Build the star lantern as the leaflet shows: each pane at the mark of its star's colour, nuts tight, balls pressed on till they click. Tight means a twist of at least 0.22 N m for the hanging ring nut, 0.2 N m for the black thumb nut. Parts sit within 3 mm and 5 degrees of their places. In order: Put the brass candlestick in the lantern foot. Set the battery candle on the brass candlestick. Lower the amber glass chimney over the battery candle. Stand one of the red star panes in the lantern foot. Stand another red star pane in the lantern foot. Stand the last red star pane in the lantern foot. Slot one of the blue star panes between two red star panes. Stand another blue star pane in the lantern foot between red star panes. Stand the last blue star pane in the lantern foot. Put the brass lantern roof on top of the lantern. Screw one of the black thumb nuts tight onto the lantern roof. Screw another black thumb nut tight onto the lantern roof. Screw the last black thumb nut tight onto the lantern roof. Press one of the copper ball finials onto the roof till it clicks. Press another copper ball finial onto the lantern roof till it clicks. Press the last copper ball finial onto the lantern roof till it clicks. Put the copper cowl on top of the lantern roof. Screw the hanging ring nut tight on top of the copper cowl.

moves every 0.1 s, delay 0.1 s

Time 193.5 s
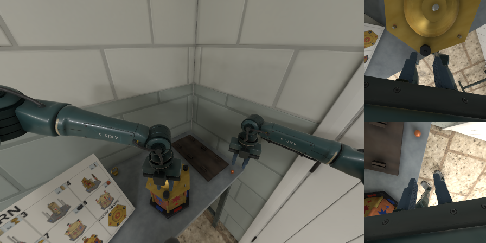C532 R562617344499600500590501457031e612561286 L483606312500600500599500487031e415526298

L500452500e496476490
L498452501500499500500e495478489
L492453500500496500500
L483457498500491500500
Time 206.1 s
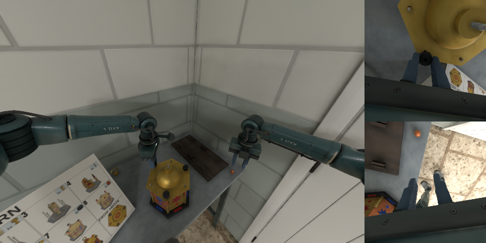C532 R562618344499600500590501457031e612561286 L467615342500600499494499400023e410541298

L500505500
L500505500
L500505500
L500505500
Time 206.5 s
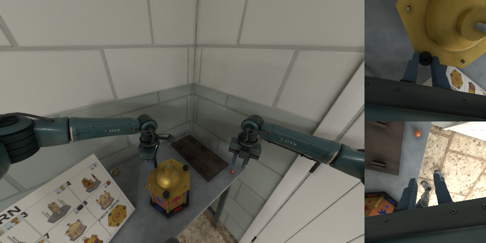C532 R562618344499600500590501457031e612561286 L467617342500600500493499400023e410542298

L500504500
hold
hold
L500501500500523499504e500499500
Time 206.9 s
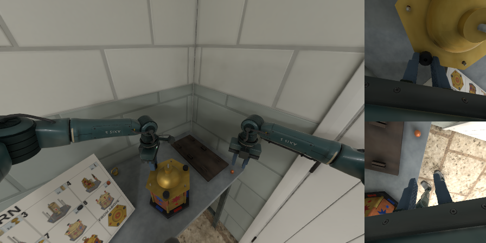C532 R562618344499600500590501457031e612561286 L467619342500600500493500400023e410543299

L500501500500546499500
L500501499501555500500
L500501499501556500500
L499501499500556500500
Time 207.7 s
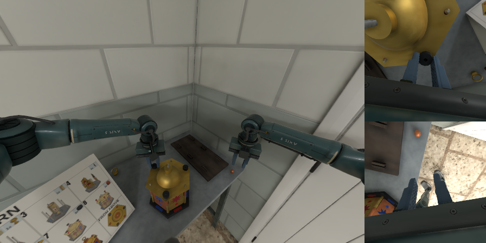C532 R562617344499600500590501457031e612561286 L467618342501600500400501497023e409544298

L498501498500556501500
L497501498500556501500
L497501498500556501500
L497501498500556501500
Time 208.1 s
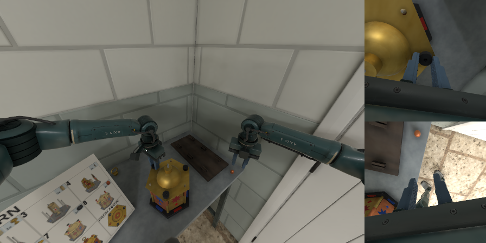C532 R562617344499600500590501457031e612561286 L467618342501600500430500572023e409545298

L496501499500555501500
L496501499500556501500e499498500
L496501499500556501500
L496501500501556501500
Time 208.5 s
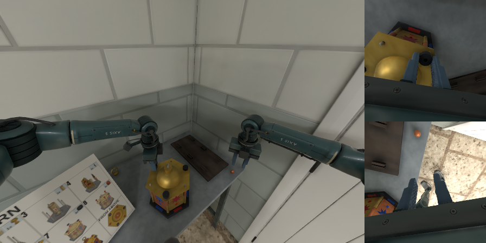C532 R562617344499600500590501457031e612561286 L467619342501600500506500600023e409545298

L496501500501555501500
L496501500501555501500
L496501501500555501500
L496501501500556501500
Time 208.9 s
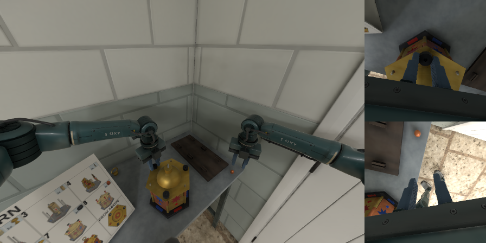C532 R562618344499600500590501457031e612561286 L467619342501600500577499563023e409546298

L497501501501556501500
L497501501501556501500
L497501502501555501500
L498501502501555500500e501498501
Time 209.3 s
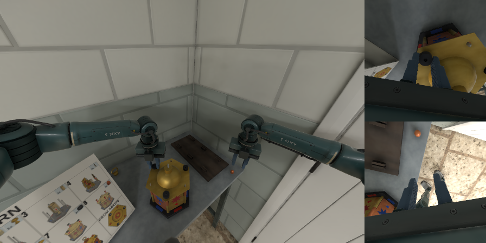C532 R562618344499600500590501457031e612561286 L467619341500600500599499485023e409547298

L498501502501548500514
L498501501501508501507
L499501501500465500500
L500500500500445500500
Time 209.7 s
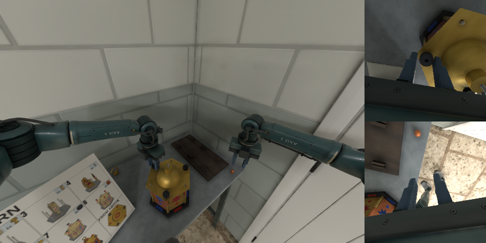C532 R562617344499600500590501457031e612561286 L467619342500600500588500453030e409546298

L500499500500440500500
L500499500500440500500
L500500501499441500500e500496500
L500500500499441500500
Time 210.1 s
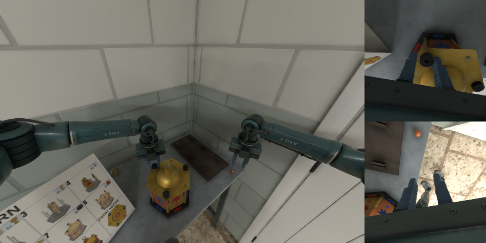C532 R562617344499600500590501457031e612561286 L467618342500600500593500538030e409546298

L500500500500440500500
L500500500500440500500
L500500500500440500500
L500500500500440500500
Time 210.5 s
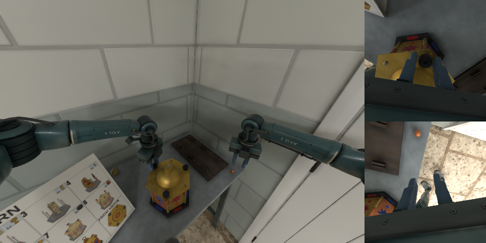C532 R562617344499600500590501457031e612561286 L467618342500600500528500596030e409545298

L500500500500441500500e500498501
L500500500500441499500
L500500500500441499500
L500500500499440500500e500498500
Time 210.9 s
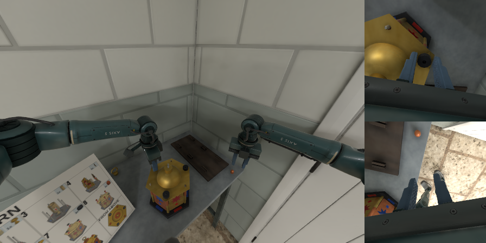C532 R562617344499600500590501457031e612561286 L467619342500600500443500582030e409545298

L500500500499440500500
L501500500500441500500
Re500501500 L500500500500441500500e501497500
L500500500500441500500
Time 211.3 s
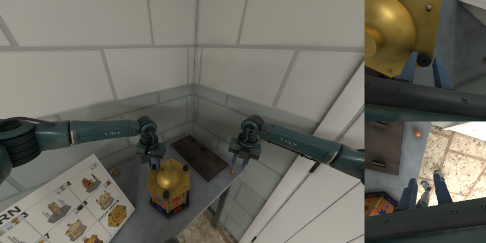C532 R562618344499600500590501457031e612561286 L467619342500600500400500507030e409545298

L500500500500441500500
L500500500499441500500
L500500500499440500500
L500500500499440500500e501495500
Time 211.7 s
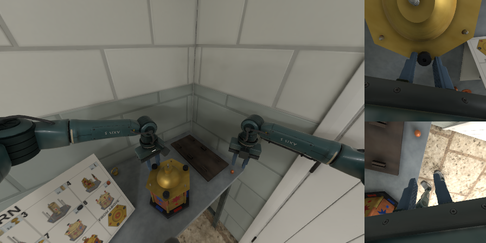C532 R562617344499600500590501457031e612561286 L467619342500600500431500427030e409544298

L500500500500440500500
L500500500500441500500
L500500500500445500500
L500500500499465500500
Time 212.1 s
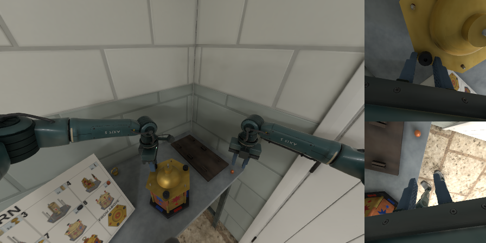C532 R562617344499600500590501457031e612561286 L467619342500600500513500401030e410543299

L500500500500487500500
hold
hold
L500500500500525500488
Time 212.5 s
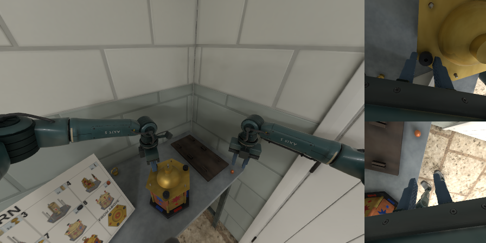C532 R562617344499600500590501457031e612561286 L467619342500600500533500406030e410542299

L500500500500550500500
L500500500500559500500
L500500500500559500500
L500500499500560500500
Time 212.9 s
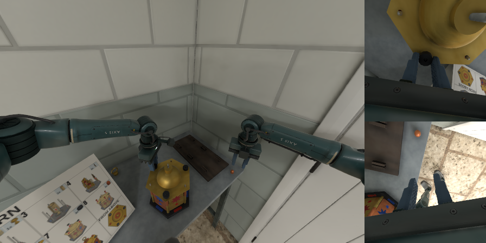C532 R562617344499600500590501457031e612561286 L467619342500600500465500406024e410543298

L500500499500560500491e499499499
L499500499501560500500
L499500499501560501500
L499500499500560501500
